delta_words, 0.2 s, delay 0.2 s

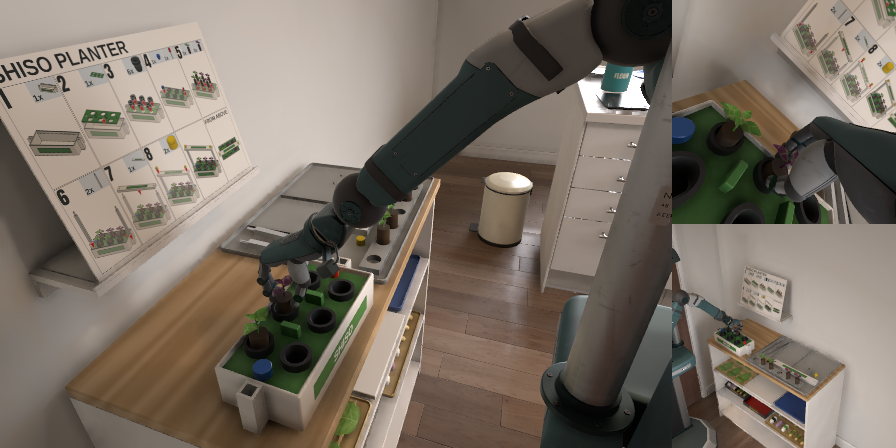R -103 474 575, -8 100 4, -91 -9 40, 21, tips 16 28 124, 21 65 125, 4 64 125. Base. Camera 1438, -2 51 86, 100 4 0

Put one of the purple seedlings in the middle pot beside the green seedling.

R down 4 near 1 tipaway 0 close 15t500502500i500499500m500499500 B500500500
